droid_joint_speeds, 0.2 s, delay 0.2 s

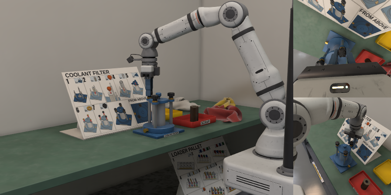R joints -20 20 91 1 69 167, 558 186 168, 0 1 -100, 54 -84 -1, 25. Torso joints 415. Camera -603 1277 401, 72 -67 -16, -68 -73 -1

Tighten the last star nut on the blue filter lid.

[0.00, 0.01, -0.01, -0.01, 0.02, -1.96, 0.67, 0.000]
